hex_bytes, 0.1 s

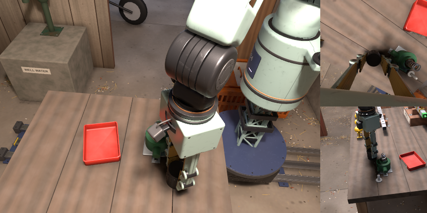R 76 572 319, 0 100 0, -35 0 94, 57. Camera 620, 4 73 69, 100 -5 0

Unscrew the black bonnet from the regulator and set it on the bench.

8008008008008008009CE
